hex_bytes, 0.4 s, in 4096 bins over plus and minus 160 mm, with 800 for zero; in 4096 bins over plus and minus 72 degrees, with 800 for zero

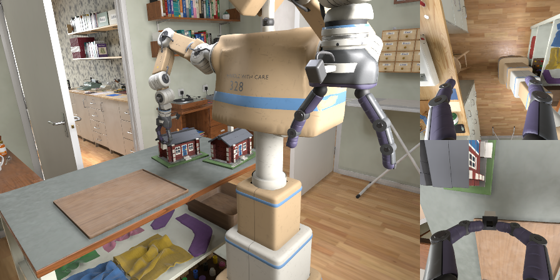R -245 420 1335, -14 98 17, 62 22 -75, 20, tips 0 -19 130, 0 18 131. L 186 157 424, 0 100 0, -71 0 71, 126, tips 0 75 146, 0 -74 147. Base. Camera 575, -2 30 95, 100 5 0

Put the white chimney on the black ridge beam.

ABC54D74686A81882EF58800800800800800800800800800800800800000800800800800800800800800800
